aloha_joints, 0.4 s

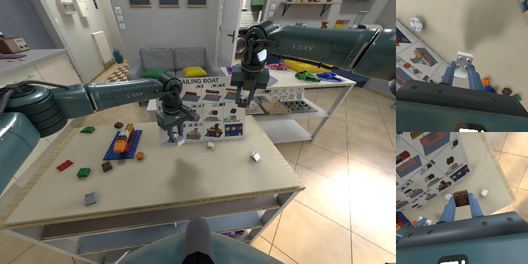R joints 111 27 -105 72 -80 84 -123, 594 -167 251, 21 -4 -98, -24 -97 -2, 30. L joints 94 20 -98 75 -85 85 -84, 536 86 124, -1 0 -100, -66 75 0, 30. Torso joints 347. Base. Head 0 40. Camera 114 0 505, 76 0 -64, 0 -100 0
[1.634, 0.354, -1.706, 1.313, -1.480, 1.479, -1.471, 0.27, 1.945, 0.464, -1.834, 1.257, -1.401, 1.461, -2.138, 0.27, 0.347, 0.000, 0.000, 0.000, 0.000, 0.700]

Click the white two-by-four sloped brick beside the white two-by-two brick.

[1.634, 0.357, -1.706, 1.316, -1.480, 1.478, -1.471, 0.00, 1.945, 0.462, -1.835, 1.257, -1.401, 1.462, -2.137, 0.00, 0.347, -0.020, 0.061, -0.092, -0.001, 0.702]
